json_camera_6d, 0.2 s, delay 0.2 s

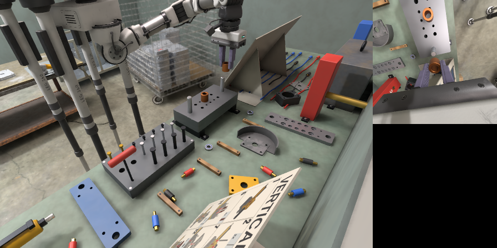R 148 -223 772, 5 78 62, -72 -40 56, 27. Base. Camera 1343, -5 -78 -62
{"arm": {"position": [0.148, -0.223, 0.772], "rotation": [-0.688, 0.476, -0.548, -0.725, -0.402, 0.560], "gripper": 0.027}, "base": [0.000, 0.000, 0.000]}

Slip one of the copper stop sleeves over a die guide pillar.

{"arm": {"position": [0.148, -0.216, 0.775], "rotation": [-0.687, 0.479, -0.546, -0.725, -0.400, 0.561], "gripper": 0.022}, "base": [0.000, 0.000, 0.000]}
